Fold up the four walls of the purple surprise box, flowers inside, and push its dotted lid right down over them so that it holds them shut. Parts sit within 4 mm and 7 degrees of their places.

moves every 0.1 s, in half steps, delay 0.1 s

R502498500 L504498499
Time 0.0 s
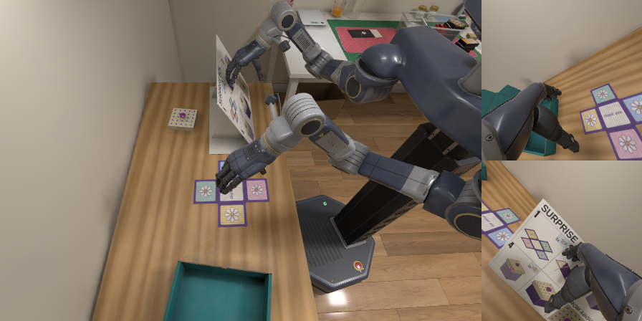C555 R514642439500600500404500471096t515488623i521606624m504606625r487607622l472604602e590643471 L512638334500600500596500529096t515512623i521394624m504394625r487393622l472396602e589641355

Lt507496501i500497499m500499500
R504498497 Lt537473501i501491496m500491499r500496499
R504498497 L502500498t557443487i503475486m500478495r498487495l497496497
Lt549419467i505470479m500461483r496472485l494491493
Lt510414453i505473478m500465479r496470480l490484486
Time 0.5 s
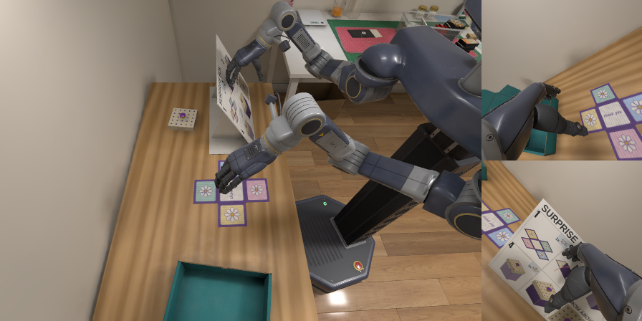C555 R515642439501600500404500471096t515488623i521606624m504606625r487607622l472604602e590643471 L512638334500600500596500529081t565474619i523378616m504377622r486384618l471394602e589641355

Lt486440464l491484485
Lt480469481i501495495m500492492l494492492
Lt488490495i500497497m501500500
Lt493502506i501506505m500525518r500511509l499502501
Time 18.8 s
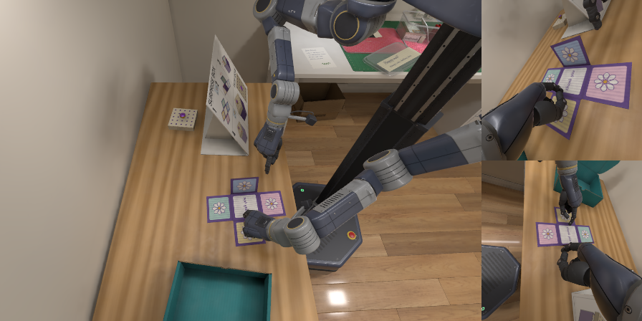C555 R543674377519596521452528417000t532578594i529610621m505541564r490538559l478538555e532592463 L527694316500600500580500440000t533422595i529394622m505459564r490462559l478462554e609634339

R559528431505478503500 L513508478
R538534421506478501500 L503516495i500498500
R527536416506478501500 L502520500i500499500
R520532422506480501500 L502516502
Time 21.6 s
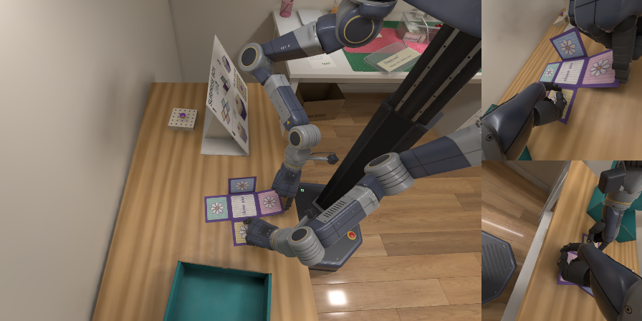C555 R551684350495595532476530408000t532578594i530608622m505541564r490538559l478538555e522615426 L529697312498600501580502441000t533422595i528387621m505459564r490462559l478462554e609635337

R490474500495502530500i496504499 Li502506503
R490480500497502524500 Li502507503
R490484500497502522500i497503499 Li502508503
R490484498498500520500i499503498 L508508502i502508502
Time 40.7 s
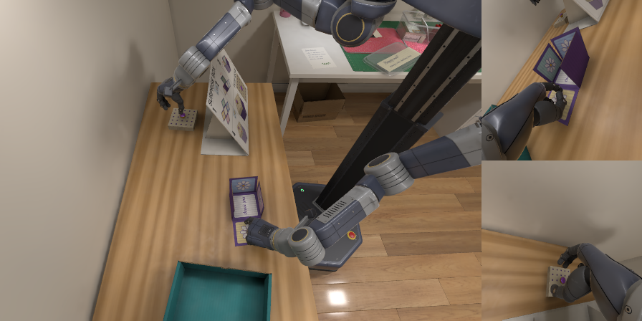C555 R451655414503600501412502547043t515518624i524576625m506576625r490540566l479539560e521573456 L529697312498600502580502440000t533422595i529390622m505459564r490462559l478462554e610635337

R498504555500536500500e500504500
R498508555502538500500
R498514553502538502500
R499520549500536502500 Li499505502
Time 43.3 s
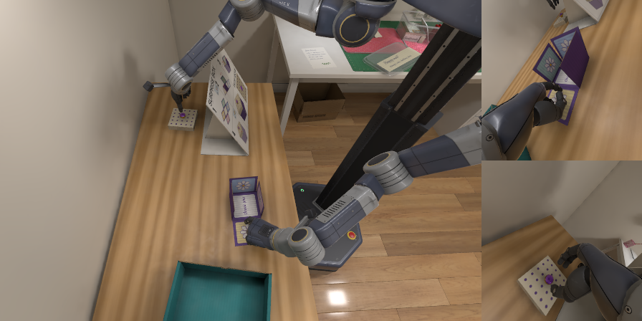C555 R449674439500600500471500596043t515518624i524576625m506576625r490540566l479539560e512576442 L529697312498600502580502440000t533422595i529390621m505459564r490462559l478462554e609634338

R506548499e506556499
R506552499e512568503 Li499508503
R504546501e513558499 Li499507503
R502538500e508544492
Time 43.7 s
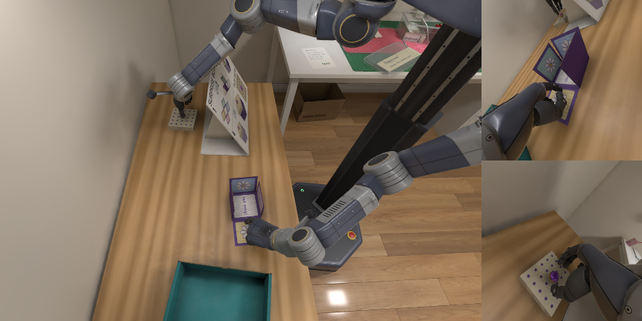C555 R450683439501600500471500596043t515518624i524576625m506576625r490540566l479539560e514585442 L529697312498600502580502440000t533422595i529390621m505459564r490462559l478462554e609635338

R502528498e504532491
R504514499 Li499506502
Li499505502
R502498500
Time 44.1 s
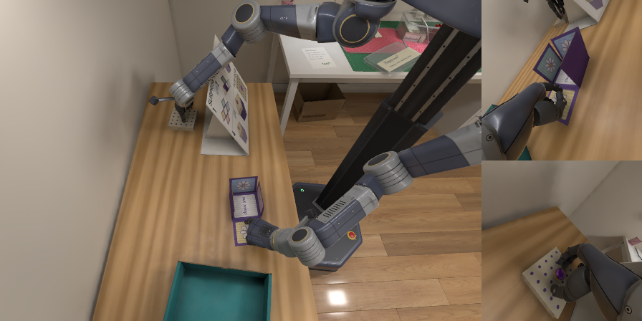C555 R450689438500600500471500596043t515518624i524576625m506576625r490540566l479539560e515592441 L529697312498600502580503440000t533422595i529390622m505459564r490462559l478462554e609635338

Li499505501
Rt500505500i500496500m500496500 Li499504501
Rm500495500 Li499505501
Rt500505500i500496500m500495500 Li499506502
Rt500504500i500496500m500495500
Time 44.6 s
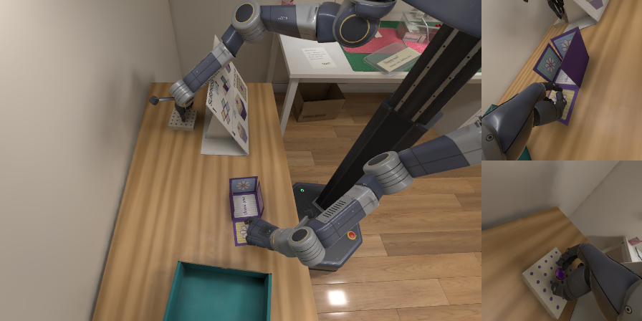C555 R450689439500600500471500596034t515522624i524572625m506572625r490540566l479539560e515592441 L529697312498600502580502440000t533422595i529390621m505459564r490462559l478462554e609635338

Rt500504500i500496500m500495500
Rt500504500i500496500m500495500
Rt500504500i500496500m500495500
Rt500504500i500496500m500495500
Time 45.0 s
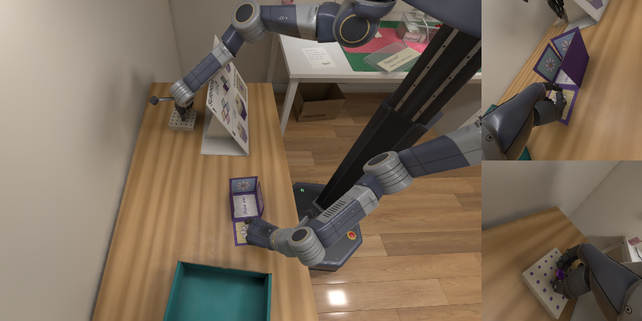C555 R450689439500600500471500596024t515527625i524567625m506565625r490540566l479539560e515592441 L529697312498600502580502440000t533422595i529390621m505459564r490462559l478462554e609635338

Rt500505500i500496500m500495500
Rt499500500i500496500m500500499
Rt500501499i500501500m500499499
Rt500507498i500498499m500496498r500500499l500500499
Rt501513497i499496499m500494499r500500497l501500497
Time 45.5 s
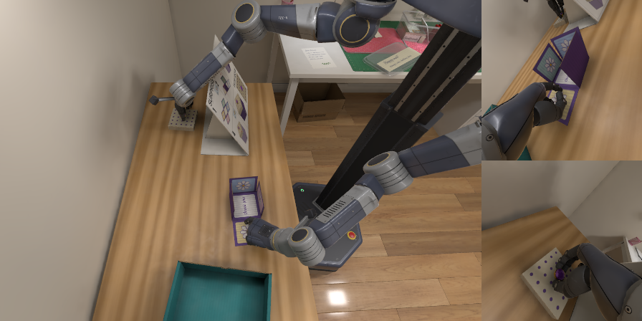C555 R450689439500600500471500596022t515527624i524565625m506564625r490540566l479539560e515592441 L529697312498600502580502440000t533422595i529390621m505459564r490462559l478462554e609635338

Li499507502
Rm500494498r500500497l501501497
Rr500500497l501500497
Rl500500498
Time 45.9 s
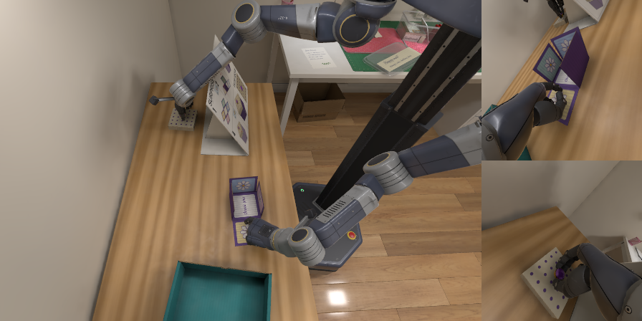C555 R450689439500600500471500596019t516529624i524564625m507563625r490540563l479539556e515592441 L529697312498600502580502440000t533422595i529390621m505459564r490462559l478462554e609635338

Rr500500497l500500498 Li499507503
hold
R502496500r500500497l500501498
R502480500
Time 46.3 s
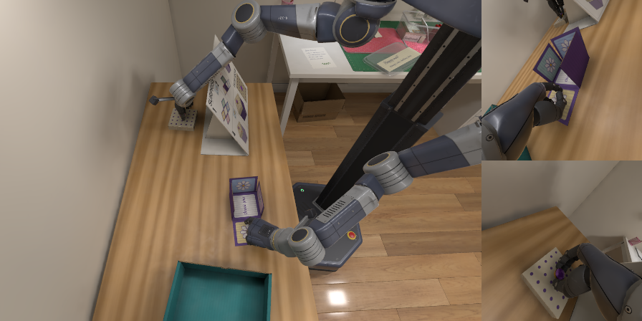C555 R450689439500600500471500596019t516529624i524564625m507563625r491540559l479540553e515591441 L529697312498600502580502440000t533422595i529390622m505459564r490462559l478462554e609635338

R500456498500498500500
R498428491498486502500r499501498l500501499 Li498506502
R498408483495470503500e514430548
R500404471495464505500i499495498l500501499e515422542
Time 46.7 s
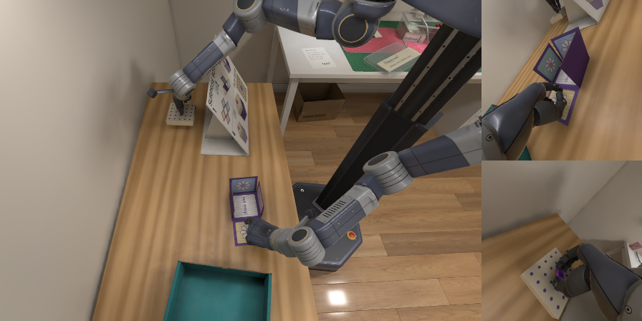C555 R449677437499600499464501593019t516529624i524564625m507563625r490541557l479541552e516585445 L529697312498600502580503440000t533422595i529390622m505459564r490462559l478462554e609635338

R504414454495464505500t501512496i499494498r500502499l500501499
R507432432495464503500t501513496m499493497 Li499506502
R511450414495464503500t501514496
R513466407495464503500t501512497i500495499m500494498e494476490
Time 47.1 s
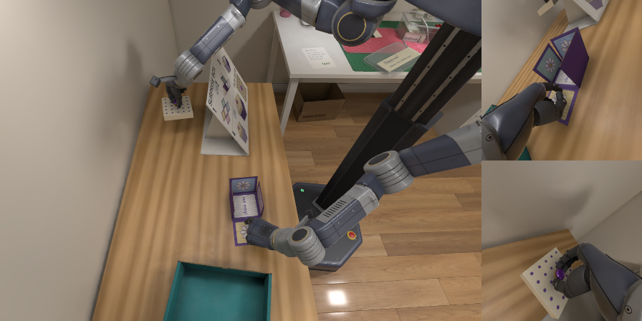C555 R450660425497600495440502580019t516529624i523564625m506563625r490543556l478542551e519571453 L529697312498600502580502440000t533422595i528390622m505459564r490462559l478462554e609634337

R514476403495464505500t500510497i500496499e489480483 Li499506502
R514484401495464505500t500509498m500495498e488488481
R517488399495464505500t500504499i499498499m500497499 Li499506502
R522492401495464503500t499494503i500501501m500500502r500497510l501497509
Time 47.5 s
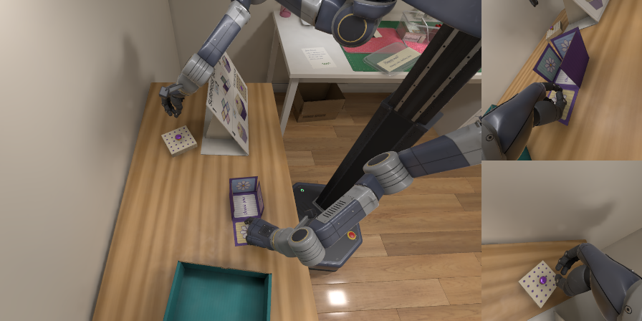C555 R453655401496599490418502558004t516539622i523559624m506557623r490543556l478542551e516567448 L529697312498600502580502440000t533422595i529390622m505459564r490462559l478462554e609634337

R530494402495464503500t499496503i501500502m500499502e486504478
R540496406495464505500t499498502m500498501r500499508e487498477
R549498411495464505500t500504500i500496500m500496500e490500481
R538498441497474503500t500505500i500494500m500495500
